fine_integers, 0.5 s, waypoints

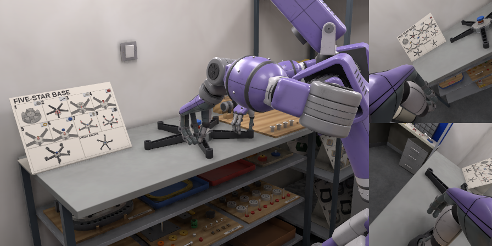R 468 -299 46, 0 0 -100, 48 88 0, 55, tips 15 12 125, 24 81 125, 6 81 125, -10 40 66. L 380 338 222, 0 0 -100, -97 24 0, 0, tips 14 -41 123, 22 -50 125, 4 -50 125, -13 -51 122. Base. Camera -77 1267 582, 45 -84 -29, -89 -46 -4
46807,-29856,4576,7846,30406,75,5451,1529,1172,12485,2356,8114,12539,613,8132,12516,-987,4028,6585,37991,33828,22213,-19387,24719,20,0,1396,-4118,12317,2170,-5021,12541,417,-4968,12502,-1299,-5107,12168,0,0,0

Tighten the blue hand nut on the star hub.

47490,-32130,4502,7844,30401,60,5810,1423,859,12412,2356,8158,12538,611,8165,12514,-990,4043,6555,38001,33795,22219,-19385,24719,27,0,1489,-4355,12254,2130,-4760,12470,428,-4856,12443,-1300,-5102,12170,23,4,2
